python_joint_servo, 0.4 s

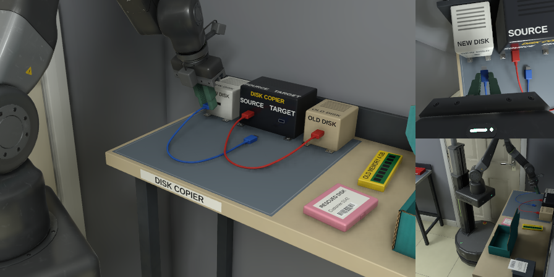R joints -31 40 97 -13 22 24, 562 211 61, 35 12 -93, 31 -95 0, 17. Torso joints 464. Camera -3 -680 454, 49 77 -42, 85 -53 0
arm.servo_j([-0.549, 0.696, 1.698, -0.222, 0.383, 0.422])
arm.gripper.move(0.017)
torso.move(0.464)

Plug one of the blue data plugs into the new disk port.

arm.servo_j([-0.570, 0.747, 1.656, -0.234, 0.375, 0.444])
arm.gripper.move(0.000)
